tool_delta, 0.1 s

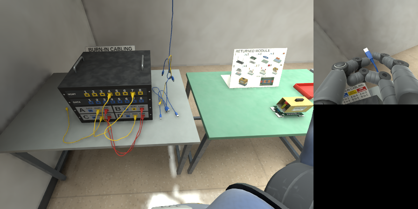R 59 -5 898, -8 21 97, 87 49 -4, 0, tips 0 1 168, 15 26 178, -15 -24 120. Base. Head -14 46. Camera 1571, 0 73 69, 100 0 0

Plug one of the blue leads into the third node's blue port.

R528482491501502500500t500515489i500475491m500499499 B500500500 E500500
